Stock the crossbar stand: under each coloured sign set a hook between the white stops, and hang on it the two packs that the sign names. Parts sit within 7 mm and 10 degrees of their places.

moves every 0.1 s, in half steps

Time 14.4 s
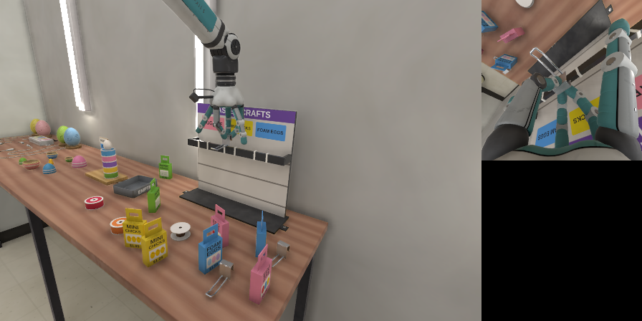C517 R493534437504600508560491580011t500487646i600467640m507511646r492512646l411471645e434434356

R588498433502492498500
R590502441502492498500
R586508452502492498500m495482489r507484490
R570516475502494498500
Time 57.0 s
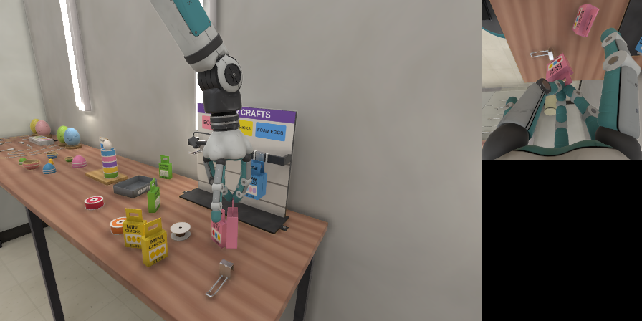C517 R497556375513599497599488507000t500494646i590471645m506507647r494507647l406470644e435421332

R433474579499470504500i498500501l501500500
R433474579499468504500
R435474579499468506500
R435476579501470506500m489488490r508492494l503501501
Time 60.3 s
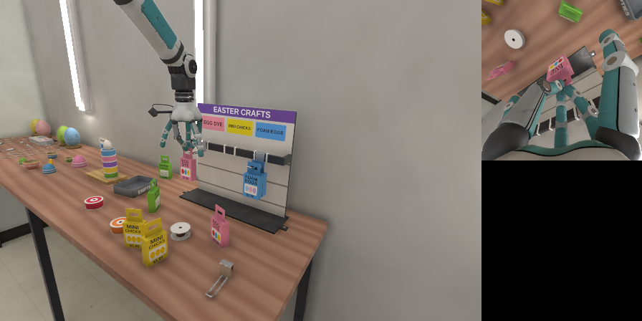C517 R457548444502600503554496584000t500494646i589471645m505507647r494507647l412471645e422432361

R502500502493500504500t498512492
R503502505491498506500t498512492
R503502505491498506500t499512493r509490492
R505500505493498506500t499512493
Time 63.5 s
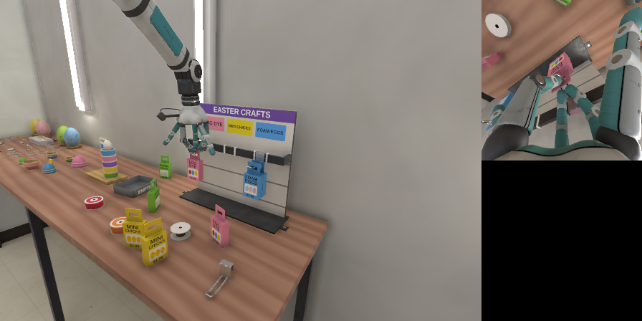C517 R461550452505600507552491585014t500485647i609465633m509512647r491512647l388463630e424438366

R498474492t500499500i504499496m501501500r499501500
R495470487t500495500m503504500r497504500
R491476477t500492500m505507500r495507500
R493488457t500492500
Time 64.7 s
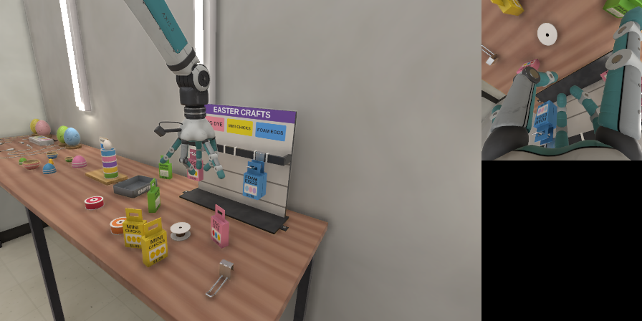C517 R472558415503600505550494586032t500476647i609465632m514519647r486519647l388463629e429426349

R544540409498498500500
R544540409496496501500
R542540409
R542540409498498500500
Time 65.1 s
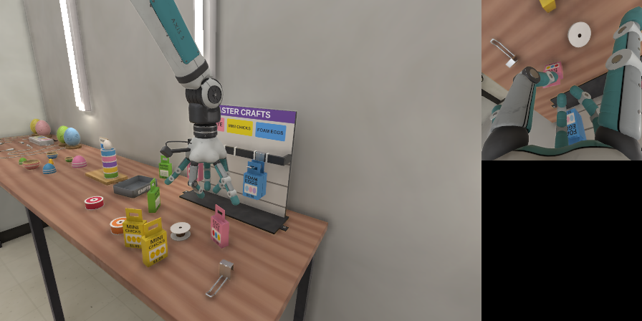C517 R481566399502600503548496587032t500476647i609465632m514519647r486519647l388463629e436427345

R542540409498498500500
R545540411496498501500
R543542411496498501500
R540546416496498501500
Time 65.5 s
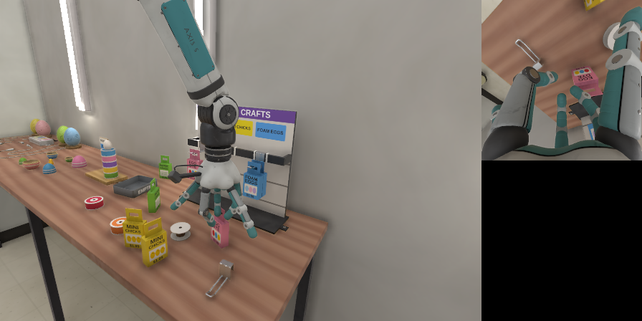C517 R491576378501600502547498588032t500476647i609465632m514519647r486519647l388463629e445430340

R536548425498498500500
R526544448498498500500
R514538469498498500500
R505526485
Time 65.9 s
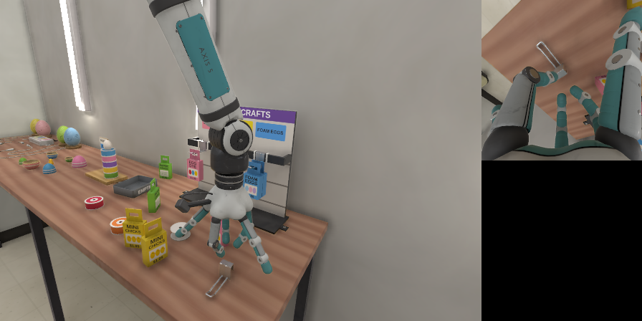C517 R497586366500600500546500589032t500476647i609465632m514519647r486519647l388463629e453436338

R501514494
hold
hold
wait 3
R498500500
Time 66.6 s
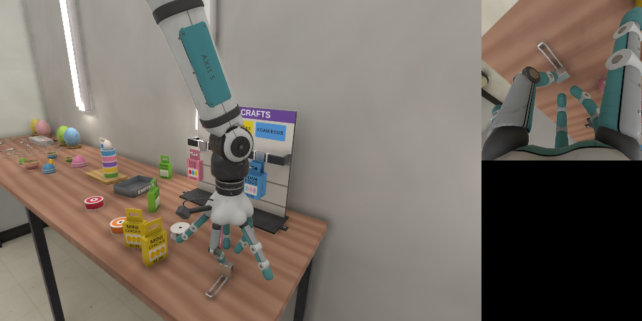C517 R498588365500600500545500589032t500476647i609465632m514519647r486519647l388463629e454437338

hold
hold
hold
R498508498
R498520498t500502500m499498500r501498500
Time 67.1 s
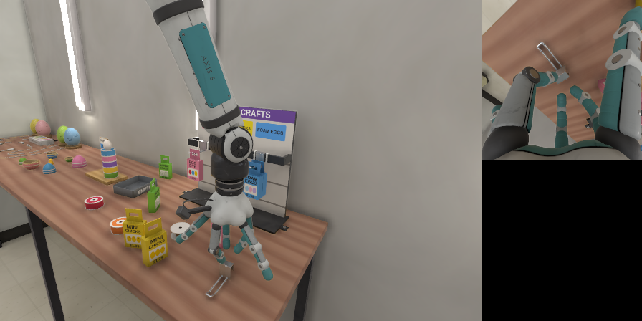C517 R497589365500600500545500589032t500476647i609465632m514519647r486519647l388463629e454437339

R498530498t500505500m497495500r503496500
R500532498t500505500
R500528498t500505500m496495500r503496500
R500518498t500505500m496495500r503496500
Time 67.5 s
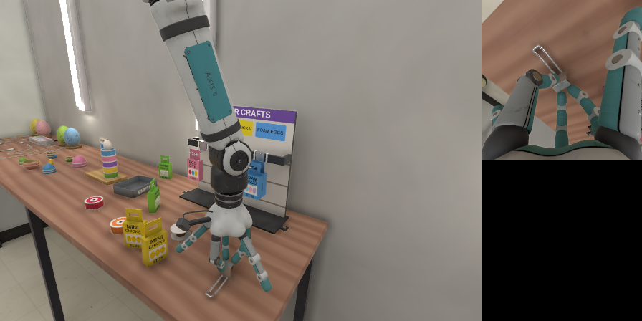C517 R497595366500600500545500589022t500481647i609465632m511515647r488516647l388463629e458442341

Rt500505500m496495500r503496500
Rt500505500m499499499r503495500
Rt500501500r504495500
Rt500502499m498497498r501499499
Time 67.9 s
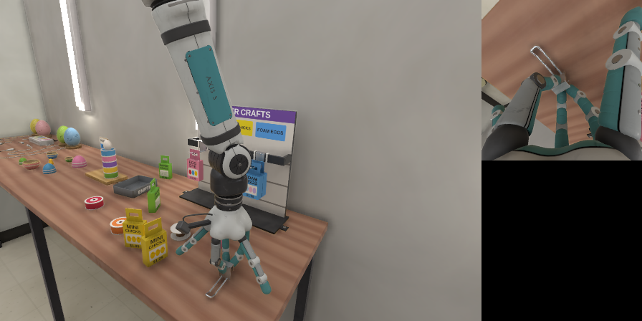C517 R497596365500600500545500589015t500484648i609465632m509513647r491512648l388463629e458443341

Rt500510494i502499498m493490495r505493495l502501502
Rt500518489i499500501m490485491r508488490l504502504
Rt500523485i496501503m488483488r511484487l506502505
Ri494502505r510485489l506502505
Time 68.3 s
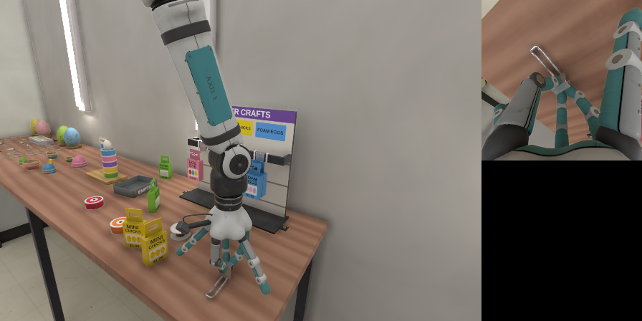C517 R497596365500600500545500589011t500485646i608465634m507511646r493511646l391465632e458443341

R500496498i494502505l506502505
R500486498t500521486i494502505m490483488l506502505
R498468500i496501503l506502504
R497442507m491483488l506502504
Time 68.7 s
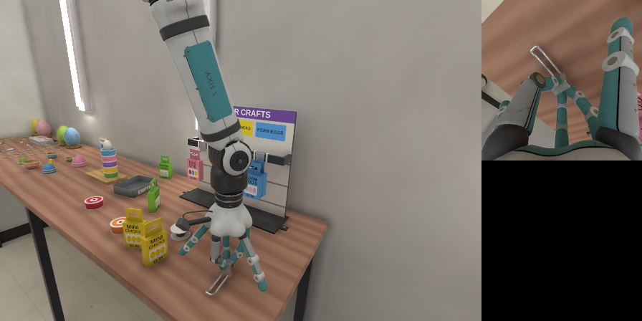C517 R497593366500600500545500589010t500486646i601467639m506511646r493511646l398467638e457441340

R496420519502502498500i499500501l507502504
R494410542504504497500r508485489l507502504
R491414563r508485490l507502504
R490424580504502499500l507502503
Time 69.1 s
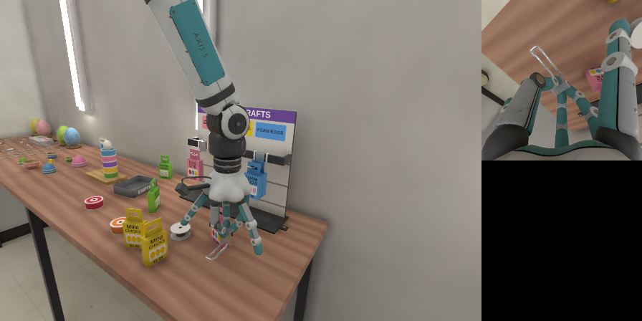C517 R496578372501600502547498588010t500486646i600467640m506510646r493511646l404469642e447431339

R490434588504502499500
R489436592504504499500l504501502
R489438594
R489438594504502497500
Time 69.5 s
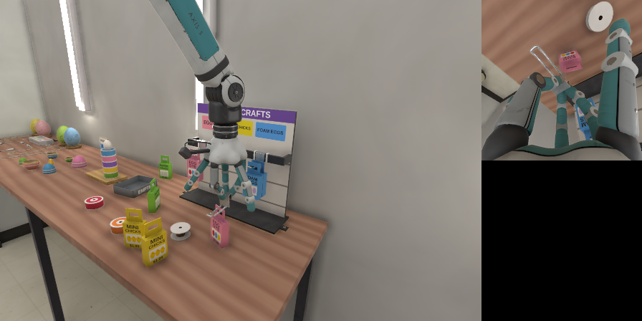C517 R494562394502600504549496587010t500486646i600467640m506510646r492511646l411471645e439428342

R489440592504502497500
R489438592504504499500i499500500m492482488r507485490
R489438592504504499500
R489438592504502499500i499501501
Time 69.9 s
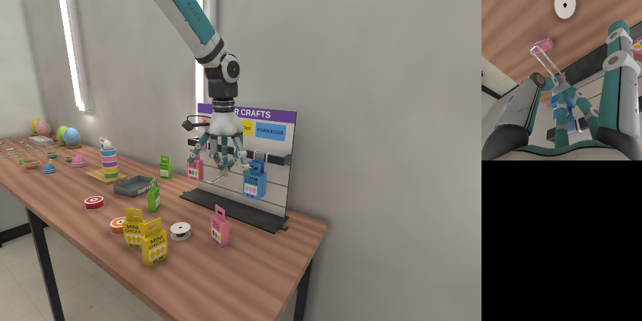C517 R491549415504600506551493586010t500486646i599468641m506510646r492510646l411471645e435428347

R490440592504502499500i496502502
R495448593506502499500
R498460590505502497500i498500501
R505480574504502497500i497501502
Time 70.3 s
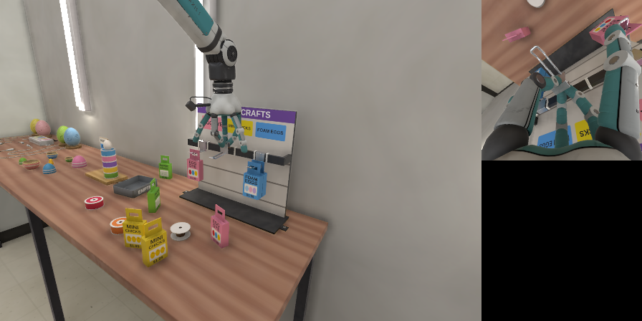C517 R490539435506600508552490585010t500486646i595469643m507510646r492510646l411471645e433432354

R509498555504502499500i496501502
R510506531i497501501m492481488
R507504513
Ri498500501r506485491
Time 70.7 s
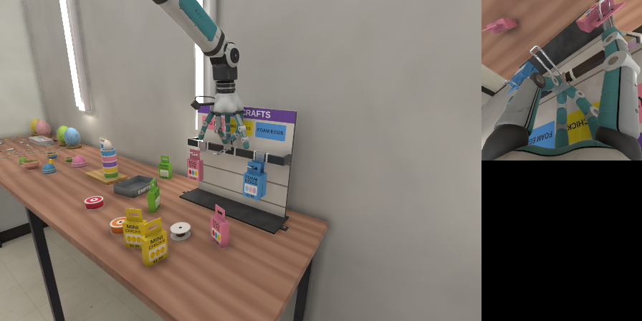C517 R491539444506599509553489584010t500486646i592470644m507510646r492510646l411471645e435438359

R502498498
hold
hold
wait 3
R501496494
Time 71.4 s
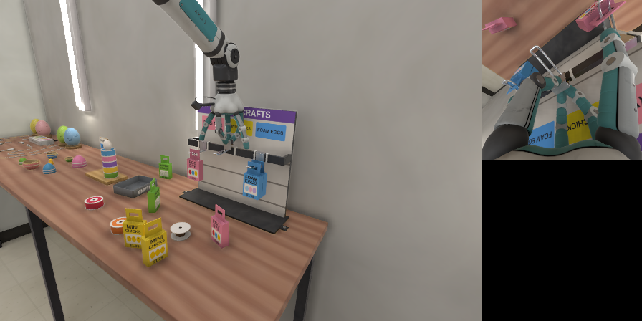C517 R492539444506599510553489584010t500486646i590470645m506510646r492510646l411471645e435438359

Rm493481487r505484490
hold
hold
R502498498
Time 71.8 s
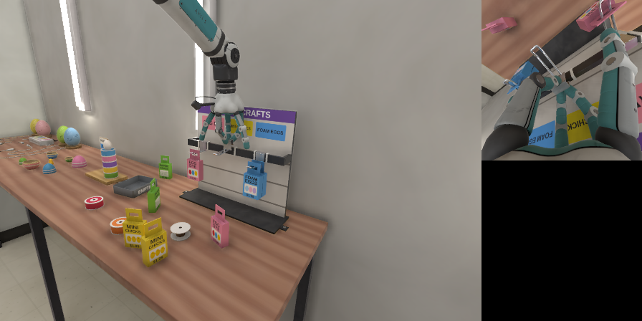C517 R492539444506599510553489584010t500485647i590470645m506510646r492510646l411471645e435438359

R502498502500500502500
R505500505503500504500
R507500505503500504500t499522486m494481488r505485491
R505500505
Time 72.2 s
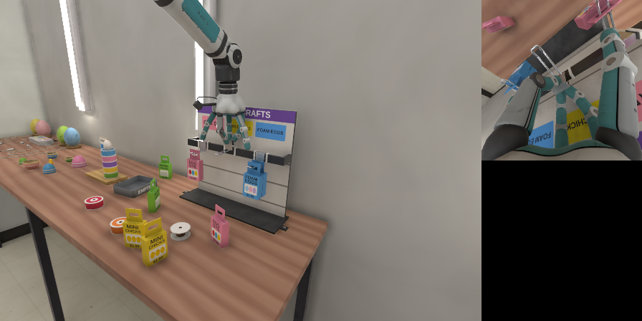C517 R493540445504599511553489584010t500485647i590470645m506510646r492510646l411471645e436439360

R505500505502498502500
R505502505
R505502505
R505504503
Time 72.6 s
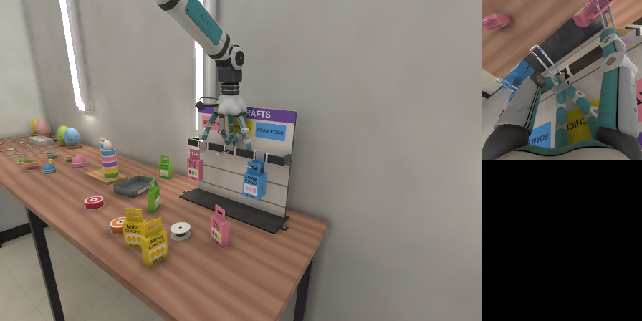C517 R494540447503599511552489584010t500485647i590470645m506510646r492510646l411471645e437441361

R503506504
R502510502
R502510500t499522486m494480487
R502510500
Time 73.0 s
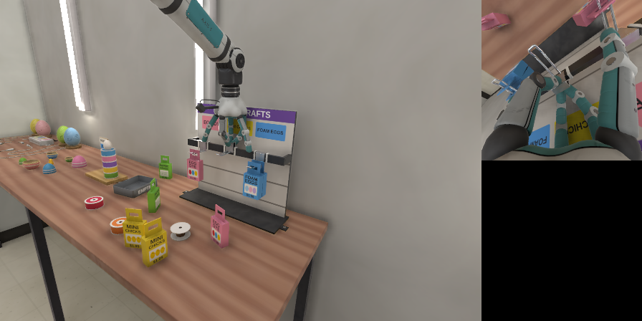C517 R494542447503599511552489584010t500485647i590470645m507510646r492510646l411471645e438442362

R502510500
R502510498
R502512498
R499512496
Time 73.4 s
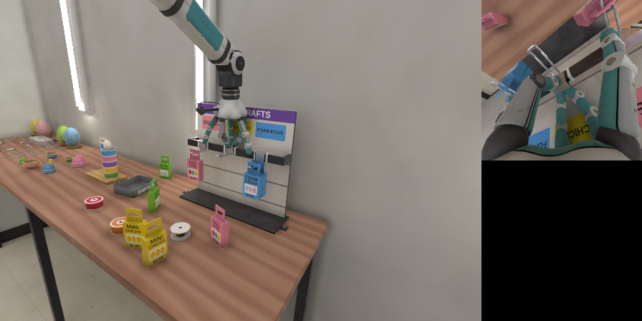C517 R494544447503599511552489584010t500485646i590470645m507510646r492510646l411471645e438443362

R499512496
R499512496t499511494m496490494r502492496
R499510494t500499500m500499500r500499500
R499506494m501500500r499500500
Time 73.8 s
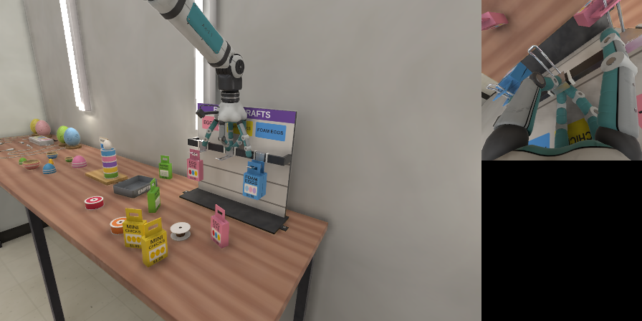C517 R494546447503599511552489584012t500485646i590470645m507511647r491511647l411471645e438443363

Rt500499500m501500499r499500499
Rt500499500m501500499r499500499
Rt500499500r499500499
Rt500495500i501500499m504503500r496503500l498500499
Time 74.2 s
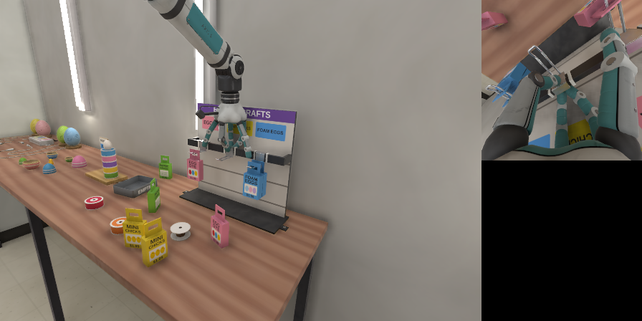C517 R494547447503599512552488584015t500483647i590470645m507513646r491513646l411471645e438443362

Rt500495500i512496493m506505500r496504500l488496494
Rt500497500i513496492m506505500r496504500l487496492
Ri513496492m504503500l485495490
R499492496502500500500i512497491m501501500r500501500l488496491
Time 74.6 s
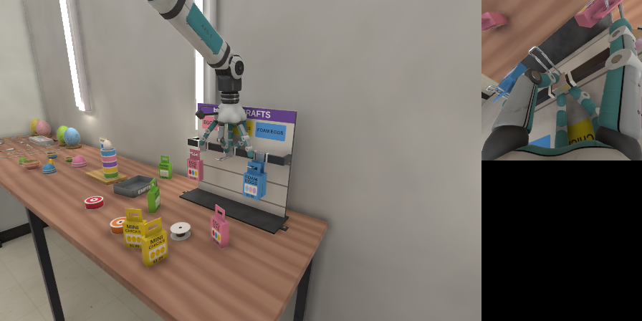C517 R494547447503599512552488584026t500479647i601467638m513517646r487517646l399467638e438443362

R499482496504500497500i511497492m499499500r501500501l489496491
R496472491505502495500l493498495
R490468484507502494500i504498496l495499496
R483476467505504497500t500501500m500501500
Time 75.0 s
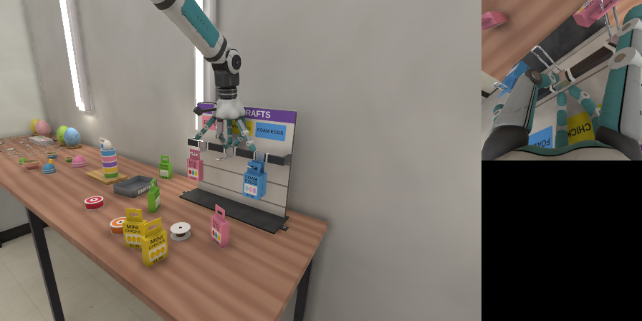C517 R493543446506599514553485584025t500479647i611464631m512517646r488517647l388464630e436438359

R474488444504508499500i502499498m499500500
R472504424500512500500i504499497l499499499
R475520409498514498500m500499500
R484538403498516498500i501500499
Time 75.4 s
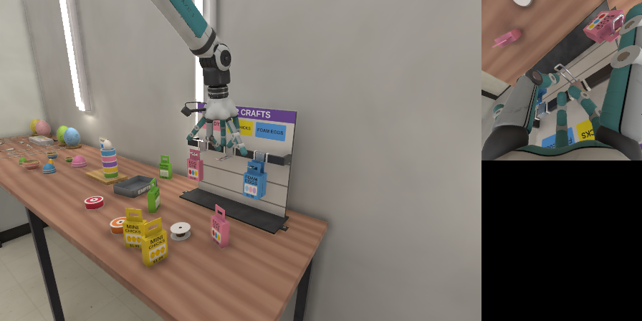C517 R487543431509598515559483579024t500480647i612463630m512517646r488517647l388464630e431428350

R494550403498516500500l499500499
R503558405498516500500
R507560407498516498500
R506562411500514498500
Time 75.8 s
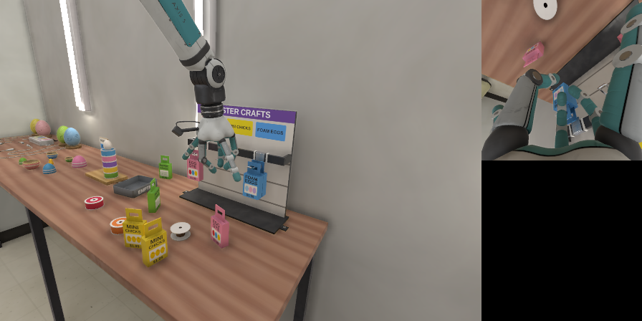C517 R487555411511599513568483571024t500480647i613463629m512516646r488517647l387464629e432425345

R507560417500514498500
R506556431498514498500
R504546452498510500500
R503532473500506500500
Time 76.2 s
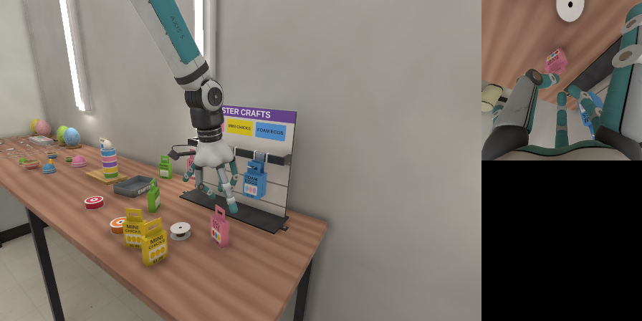C517 R489567397513599511574483565024t500480647i612463629m512516646r488517647l387464629e436426343

R503518487
R503508495500502498500
hold
hold
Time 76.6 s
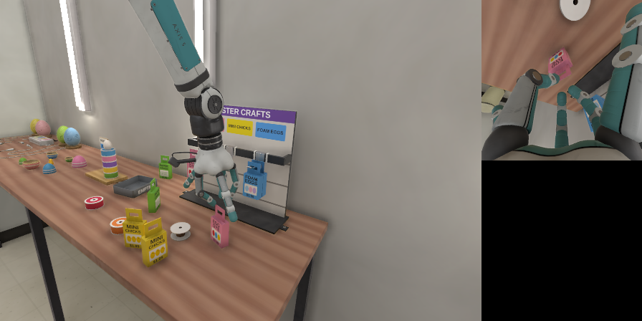C517 R489570396514598511575482564024t500480647i612463629m512516646r488517647l387464629e437427344

hold
R500506498
R500514500500500502500t500502500m499499500r501498500
R502522502t500505500m497497500r503495500
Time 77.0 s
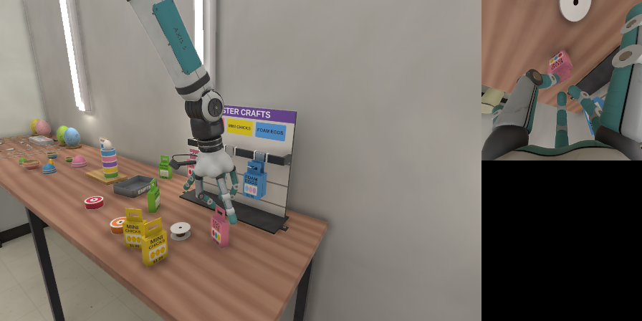C517 R489572396513599511575483564023t500481647i612463629m512516646r488516647l387464629e438428345

R504524501t500505500
R502522500t500505500m497496500r504495500
R502512498t500505500m497496500r504495499
R500504498t500505500m498496500r504495499
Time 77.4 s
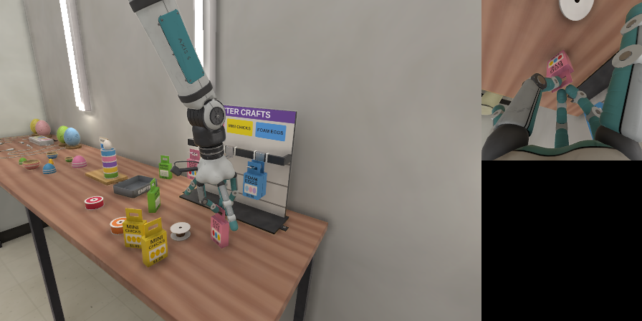C517 R490576396513599511575483564010t500488647i612463629m508512647r493510647l387464629e440431347

R500500498t500505500m497496500r504495500
Rt500505500m497496500r503496500
Rt500505500m496496500r504495502
Rt500502500m496495500r504495502
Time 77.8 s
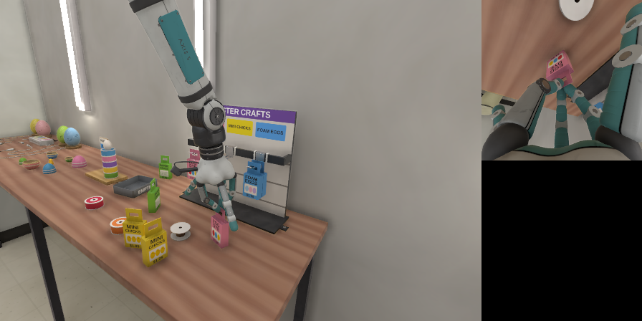C517 R490576396513599511575483564003t500492648i612463629m507509648r494507650l387464629e440431347

Rt500500499m495494501r502499498
Rt500505497m495495498r505494495l501500501
Rt500511494i496501504m494493493r508491493l504501504
Rt500515491i494502505m491491489r510488491l506502505
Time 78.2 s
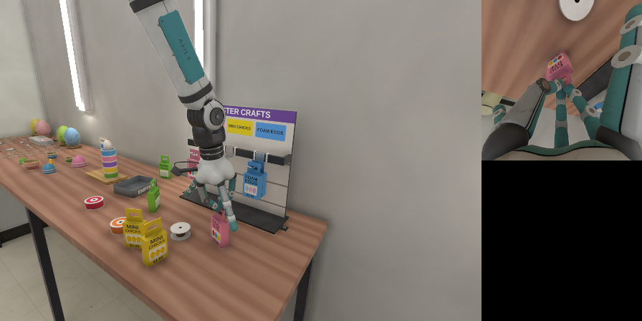C517 R490577396513599511575483564001t500493647i611464631m507507649r494506649l389464631e441431347

Ri494502505m491490490r511487491l506502506
R500496498i494502505r510487490l506502505
R499488496i494502505l506502505
R495476497i494502505l506502505
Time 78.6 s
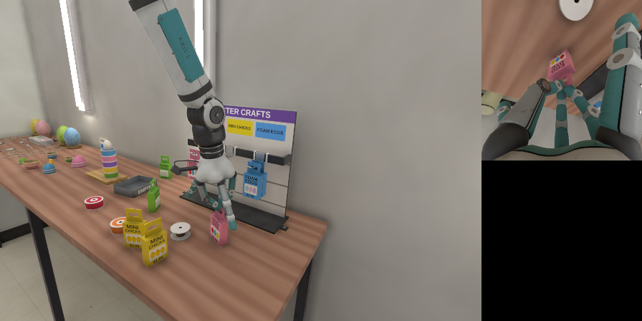C517 R490575396513599511575483564000t500494646i604466637m507507648r495506649l396466637e440431347

R490466502500498500500i494502504m491490492l506502504
R482462512498496500500
R468460533496492503500
R456458556495488503500t500512493i496502503l504501502
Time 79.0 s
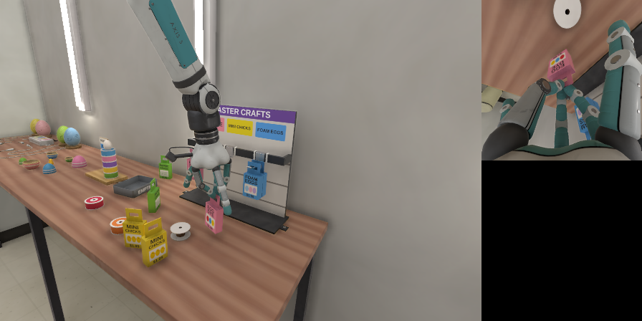C517 R485567401511599510573485567000t500494646i599468640m507507648r495506649l401468640e435427346

R447458568495486505500i494502503l505502503
R442458575495486505500
R439458578497486505500i498501501r510486490l505502503
R439460578497486505500i497501501m491491492
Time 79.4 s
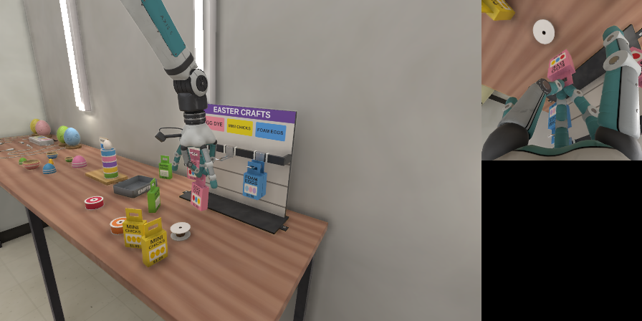C517 R472559418508599507566490575000t500494646i593470643m507507648r495506649l407470644e428426350

R441460578497486505500i496501502
R443462577495486505500
R446464576495486505500
R453466571497488505500
